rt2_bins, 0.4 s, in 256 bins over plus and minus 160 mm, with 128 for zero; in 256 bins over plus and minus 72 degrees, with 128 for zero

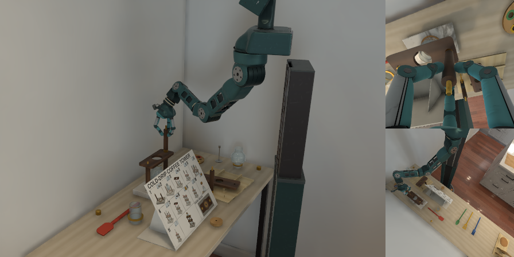R 477 -360 281, -1 -1 -100, -92 -39 1, 22, tips 0 -20 150, 16 9 151, -17 10 151. Base. Camera 82 1689 1094, 12 -93 -35, -99 -14 3

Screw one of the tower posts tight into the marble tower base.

0 128 128 128 129 128 160 255 128 137 124 115 120 120 141 120 120 128 128 128
